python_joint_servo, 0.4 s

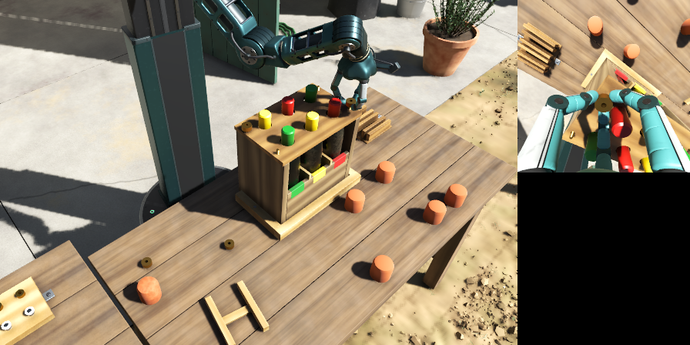R joints -29 41 81 41 -106 120, 489 309 300, 0 1 -100, 28 -96 -1, 21, tips 0 -18 152, 16 9 152, -17 10 152. Torso joints 744. Base. Camera 1212 -408 1037, -60 35 -72, 51 86 0
arm.servo_j([-0.509, 0.713, 1.411, 0.716, -1.850, 2.095])
arm.gripper.move(0.021)
arm.move_thumb(0.000, -0.018, 0.152)
arm.move_index(0.016, 0.009, 0.152)
arm.move_middle(-0.017, 0.010, 0.152)
torso.move(0.744)
base.move(0.000, 0.000, 0.000)

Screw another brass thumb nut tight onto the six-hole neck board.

arm.servo_j([-0.511, 0.711, 1.414, 0.715, -1.849, 2.097])
arm.gripper.move(0.007)
arm.move_thumb(0.000, -0.012, 0.150)
arm.move_index(0.009, 0.007, 0.149)
arm.move_middle(-0.008, 0.004, 0.147)
